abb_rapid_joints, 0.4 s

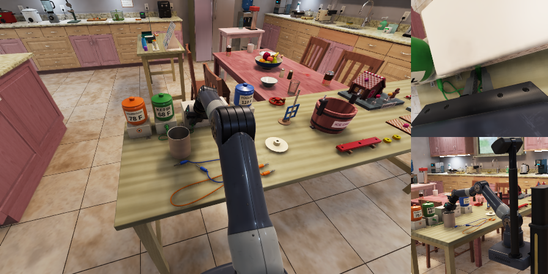R joints 4 58 40 18 58 -9, 775 12 54, 43 24 -87, 3 -97 -25, 12. Torso joints 393. Base. Head -14 40. Camera 24 133 588, 74 -19 -64, -24 -97 0
MoveAbsJ [3.8,57.8,40.3,18.4,58.1,-8.8], vmax, fine, tool0;
g_MoveTo 12.4;
Set_torso [392.6];
Set_base [0.0,0.0,0.0];
Set_head [-14.1,39.8];

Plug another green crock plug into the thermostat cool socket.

MoveAbsJ [3.8,57.2,41.7,18.6,56.9,-9.3], vmax, fine, tool0;
g_MoveTo 27.4;
Set_base [-0.3,0.0,0.0];
Set_head [-14.3,39.8];
